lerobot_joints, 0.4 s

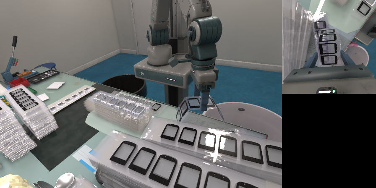R joints -44 30 4 103 -3 46 105, 407 374 897, 2 1 -100, -82 -57 -2, 75. Torso joints 471. Camera 877 528 1231, -64 -57 -52, -60 79 -12
{"j1.pos": -44.3, "j2.pos": 30.0, "j3.pos": 3.9, "j4.pos": 103.0, "j5.pos": -3.3, "j6.pos": 45.7, "j7.pos": 105.2, "grip.pos": 69, "t1.pos": 471.2}

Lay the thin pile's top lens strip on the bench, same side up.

{"j1.pos": -41.1, "j2.pos": 20.6, "j3.pos": 3.3, "j4.pos": 101.1, "j5.pos": -1.8, "j6.pos": 57.0, "j7.pos": 101.9, "grip.pos": 67, "t1.pos": 471.1}
